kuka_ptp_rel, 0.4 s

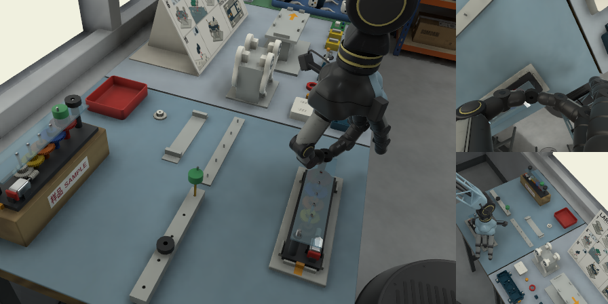R joints -19 20 -13 131 9 30 130, 530 57 67, 0 0 -100, -67 -74 0, 19, tips 0 -23 157, 30 108 170, 0 19 159, -30 108 169. Torso joints 406. Camera 595 589 502, 15 -74 -66, -96 -26 8

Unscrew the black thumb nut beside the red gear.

PTP_REL {A1 9.95, A2 -0.17, A3 11.15, A4 -0.26, A5 -7.63, A6 -0.24, A7 -35.08}
GRIP(4.3)
SET_index({index_x 0.0, index_y -7.3, index_z 3.6})
SET_middle({middle_x 0.0, middle_y -1.2, middle_z -0.8})
SET_ring({ring_x 0.0, ring_y -7.2, ring_z 4.5})
SET_torso({t1 0.9})
